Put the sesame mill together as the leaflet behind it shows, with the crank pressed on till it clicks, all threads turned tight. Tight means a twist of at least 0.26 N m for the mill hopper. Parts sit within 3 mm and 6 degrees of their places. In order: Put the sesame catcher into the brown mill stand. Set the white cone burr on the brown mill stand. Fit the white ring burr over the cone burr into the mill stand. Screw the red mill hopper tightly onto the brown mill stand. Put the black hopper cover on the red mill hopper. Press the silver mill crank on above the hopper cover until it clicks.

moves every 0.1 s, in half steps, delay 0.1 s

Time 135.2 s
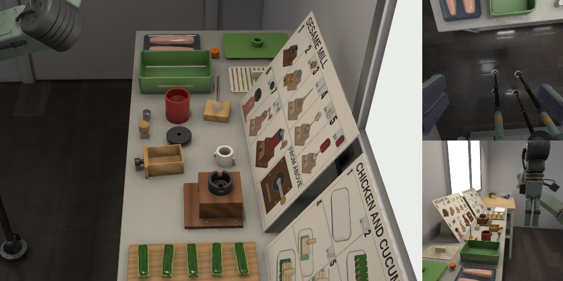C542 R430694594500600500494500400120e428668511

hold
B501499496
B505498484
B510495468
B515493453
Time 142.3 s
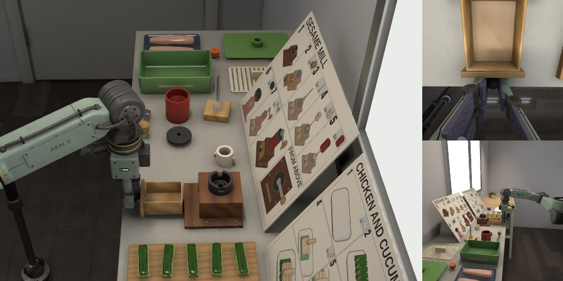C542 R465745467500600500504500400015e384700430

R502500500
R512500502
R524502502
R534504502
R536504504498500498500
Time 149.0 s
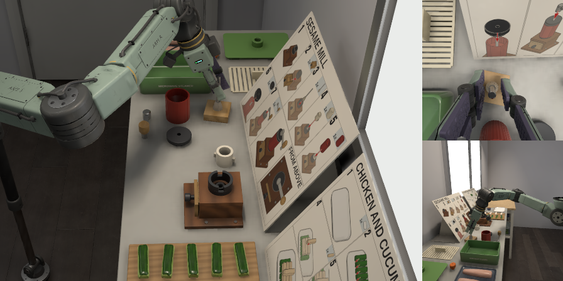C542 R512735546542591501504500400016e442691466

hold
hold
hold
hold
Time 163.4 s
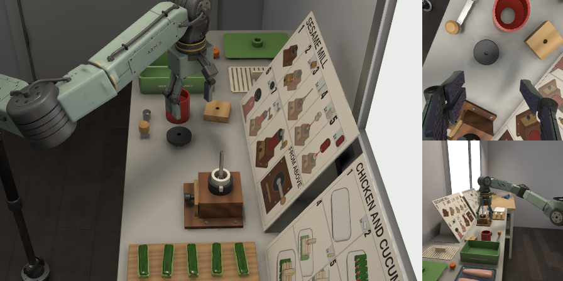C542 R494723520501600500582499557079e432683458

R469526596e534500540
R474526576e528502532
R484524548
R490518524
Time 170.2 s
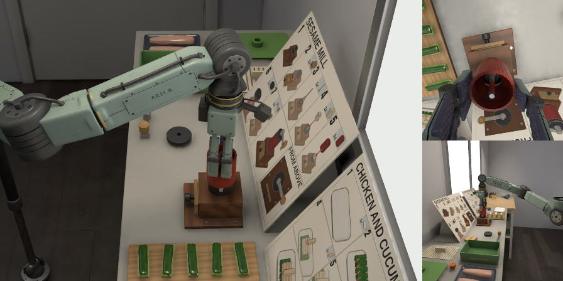C542 R512719470500600500515500599058e428686452

R500514500
hold
R500504502
hold
R500504502502504500500
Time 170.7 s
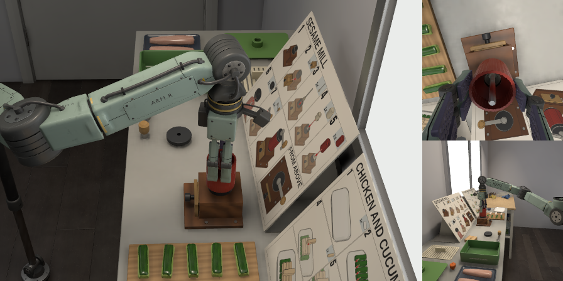C542 R512722470500600499515501599058e428688451

R500504502502528500500
R500504502502556500500e494498498
R500504502502584500500
R500504502502606498500e494490498
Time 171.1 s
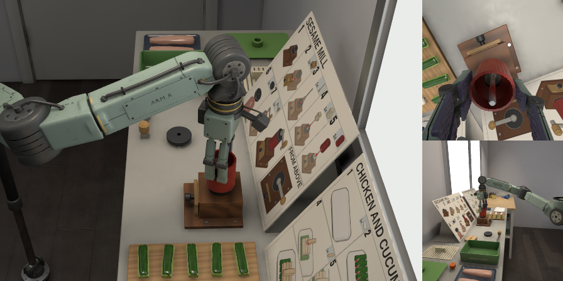C542 R512722469500600500548501588058e427687452

R500504502502614498500
R500504502502618498500e492488498
R500504502502616498500
R500504502502614498500e494490498
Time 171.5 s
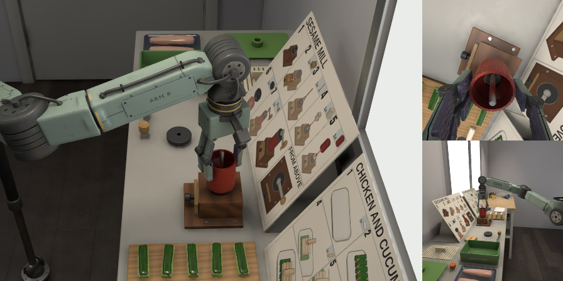C542 R512722469500600499594500535058e427685452

R500504504502618498500
R502504504500618498500e492486500
R502504504500618498500
R502504502500614498500e492484500
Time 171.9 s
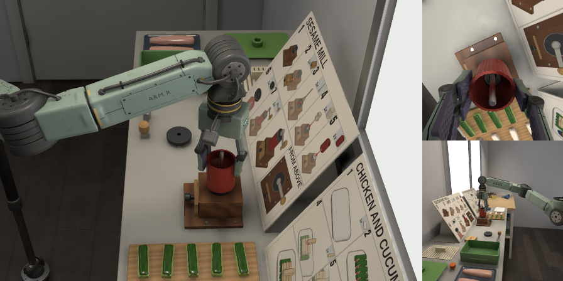C542 R511722469499600500584500446058e426682452

R502504502500616498500
R502504502500616498500e492484502
R502504502500618498500
R502504502498620498500e494480504
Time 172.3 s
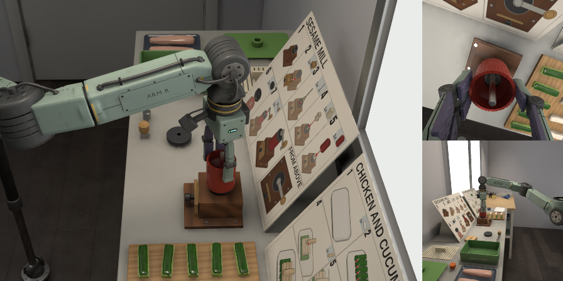C542 R511722469500600500527501404058e425680453

R502504502498616500500
R502504502498616500500e496478508
R504504502498616500500
R502504502498614500500e502500502
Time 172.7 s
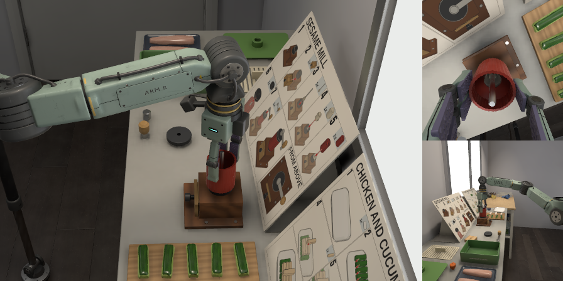C542 R511722470500600501448501415058e424676453

R502504502498616500500
R502504502500618502500
R502504500500618502500
R502504500500618502500e504500502
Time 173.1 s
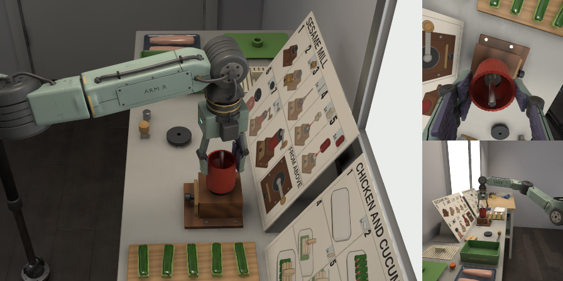C542 R511722470500600500400500491058e423675454

R502504500500616502500
R502504500500614502500e500488508
R502504500500598502500
R502504500500578502511
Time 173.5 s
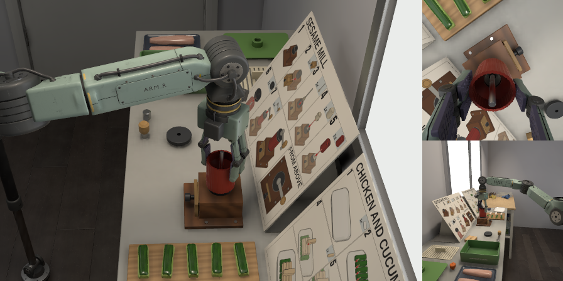C542 R512722470501600500417501556058e423674454

R500504500500548502500
hold
R500500500500504500500
R500500500500496500500
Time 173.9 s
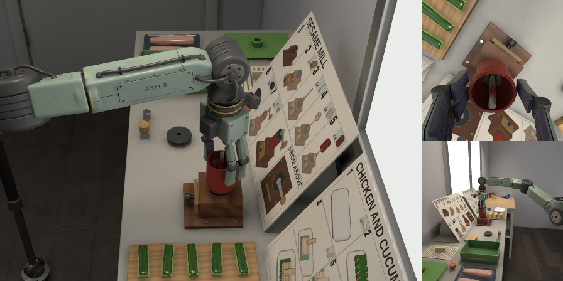C542 R512723470500600500437500578069e423673455

R500500500500472500500
R500500500500442500500e502506498
R500500500500412500500
R500500500500396500500e504516494
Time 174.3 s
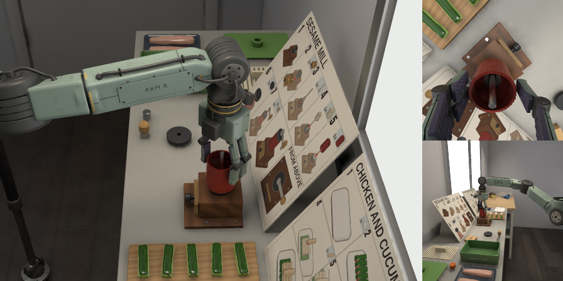C542 R512723470500600500413500550069e423674454

R500500500500386500500
R500500500500384500500e504516494
R500500500500382500500
R500500500500382500500e504514496
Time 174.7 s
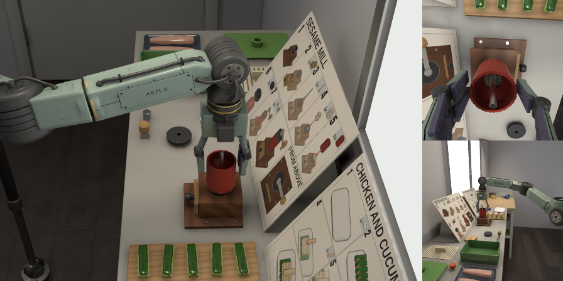C542 R512723470500600500402500480069e424677453

R500502500500386500500
R500500500500384500500e506514496
R500500502500384500500
R500500500498386500500e504512498
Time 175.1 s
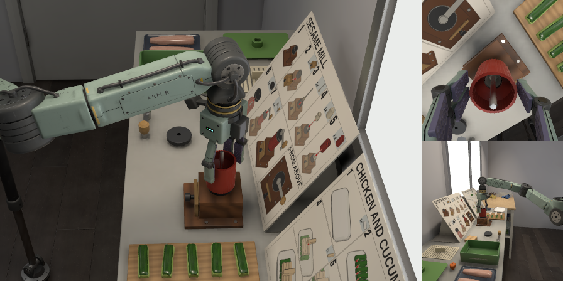C542 R512723470500600500448500414069e425681452

R500502500500386500500
R500500500500386500500e504512498
R500500500500386500500
R500500500498382500500e504508500
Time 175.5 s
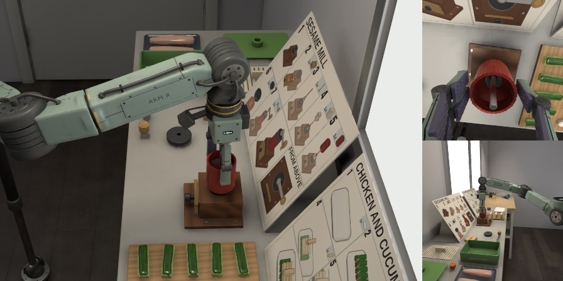C542 R512723470500600500537500407069e426685451

R500502500500384500500
R500500500500382500500e506508500
R500500500500384500500
R500498500500384500500e502508500
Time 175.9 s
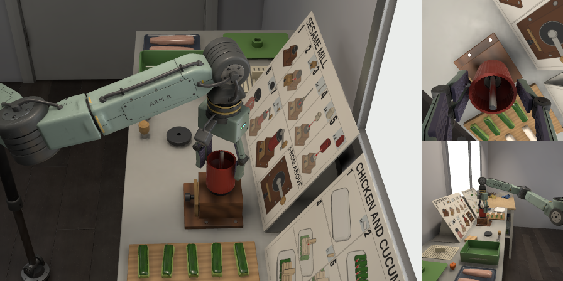C542 R512723470500600500594500466069e427687451

R500500500500386500500
R500500500500386500500e494490500
R500502500500384500500e498484502
R500498500500384500500
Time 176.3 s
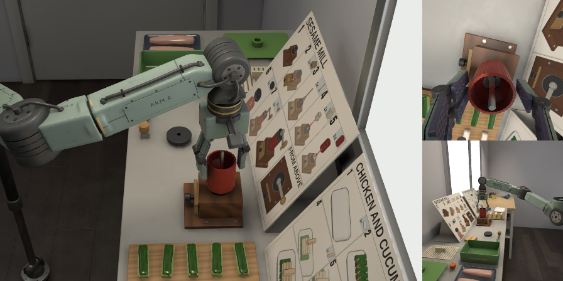C542 R512723470500600500593500536069e427688451

R502500500500384500500e502508500
R502500500500386498500
R500500500500402500500
R498502500500422500500e500508498
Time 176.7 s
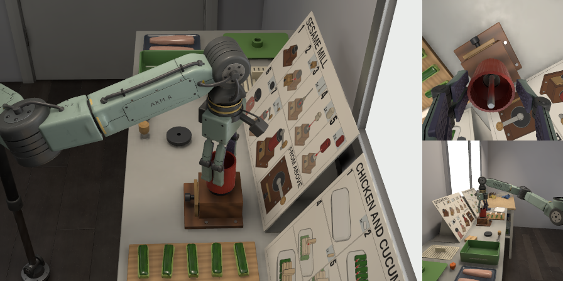C542 R512723470500600500539500592069e427688451

R500500500500454500500
hold
R500498500500498500500
R500500500500500500484
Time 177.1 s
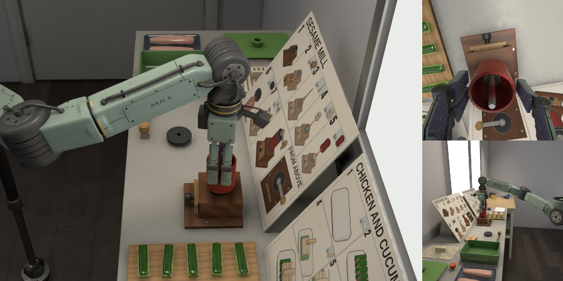C542 R512723470500600500512500599069e427689451

hold
hold
hold
hold
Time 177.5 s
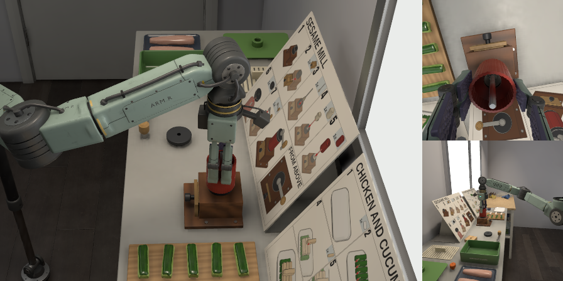C542 R512723469500600500512500599058e427689451

hold
hold
hold
R500502502500528500500
